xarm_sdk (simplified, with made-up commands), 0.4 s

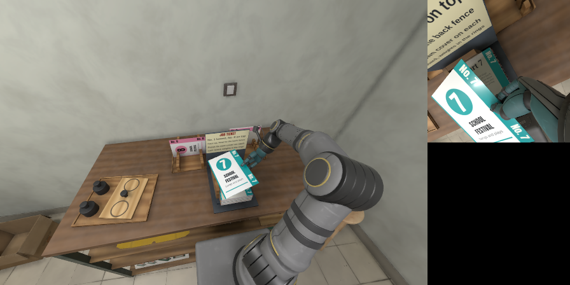R 398 -53 194, -20 90 -39, 8 -38 -92, 0, tips 13 35 103, 17 42 105, 3 42 104. Base. Camera 22 144 696, 73 -13 -67, -17 -99 0
arm.set_servo_cartesian([397.6, -53.1, 193.7, -112.7, 0.0, 12.3])
arm.set_gripper_position(0)
arm.move_thumb(13.0, 35.2, 103.0)
arm.move_index(17.4, 42.1, 104.6)
arm.move_middle(2.6, 42.2, 104.0)
base.move(0.0, 0.0, 0.0)

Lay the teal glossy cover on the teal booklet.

arm.set_servo_cartesian([387.0, -107.7, 124.4, -97.2, 0.4, -1.7])
arm.set_gripper_position(3)
arm.move_thumb(18.8, 69.4, 80.3)
arm.move_index(15.4, 18.9, 89.7)
arm.move_middle(4.7, 30.7, 97.0)
base.move(0.1, 0.0, 0.0)
